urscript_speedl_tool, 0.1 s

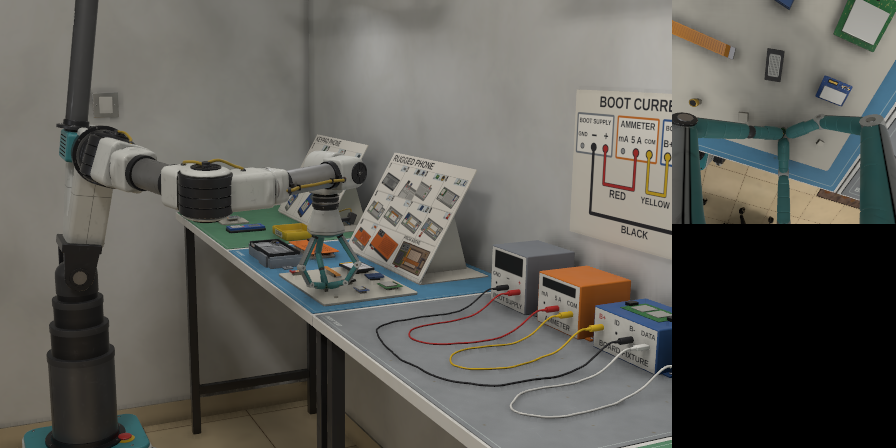R -24 524 1844, 0 100 0, 24 0 -97, 6, tips 0 -9 166, 8 5 167, -9 4 167. Base. Camera 518, 0 19 98, 100 0 0

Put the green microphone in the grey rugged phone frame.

speedl(in_tool([-0.001, 0.004, -0.051, 0.00, 0.00, 0.00]), a=5)
rq_move(255)
set_thumb([0.000, 0.000, 0.000])
set_index([0.000, 0.000, 0.000])
set_middle([0.000, 0.000, 0.000])
set_base([0.000, 0.000, 0.00])
